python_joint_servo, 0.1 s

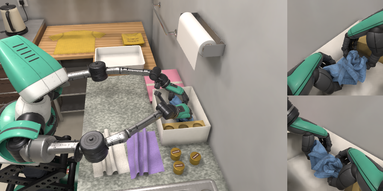R joints 114 17 -89 46 101 -44 14, 795 -34 57, 8 38 -92, 94 27 20, 42, tips 15 18 124, 21 75 125, 4 76 126, -13 76 122, -28 78 109. L joints 112 12 -83 39 86 -49 16, 812 43 52, 13 -23 -96, -95 25 -19, 42, tips 16 -18 124, 21 -75 126, 4 -75 125, -13 -76 122, -27 -78 110. Torso joints 112. Base. Camera 499 -846 890, 10 76 -64, 99 -13 0
right.servo_j([1.988, 0.304, -1.562, 0.802, 1.768, -0.768, 0.245])
right.gripper.move(0.042)
right.move_thumb(0.015, 0.018, 0.124)
right.move_index(0.021, 0.075, 0.125)
right.move_middle(0.004, 0.076, 0.126)
right.move_ring(-0.013, 0.076, 0.122)
right.move_little(-0.028, 0.078, 0.109)
left.servo_j([1.960, 0.207, -1.454, 0.684, 1.501, -0.852, 0.271])
left.gripper.move(0.042)
left.move_thumb(0.016, -0.018, 0.124)
left.move_index(0.021, -0.075, 0.126)
left.move_middle(0.004, -0.075, 0.125)
left.move_ring(-0.013, -0.076, 0.122)
left.move_little(-0.027, -0.078, 0.110)
torso.move(0.112)
base.move(0.000, 0.000, 0.000)

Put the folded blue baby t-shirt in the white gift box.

right.servo_j([2.001, 0.298, -1.559, 0.795, 1.778, -0.815, 0.256])
right.move_ring(-0.012, 0.076, 0.122)
left.servo_j([1.975, 0.194, -1.452, 0.670, 1.510, -0.903, 0.269])
left.move_thumb(0.015, -0.018, 0.124)
left.move_index(0.021, -0.076, 0.125)
left.move_ring(-0.013, -0.075, 0.122)
left.move_little(-0.028, -0.077, 0.109)
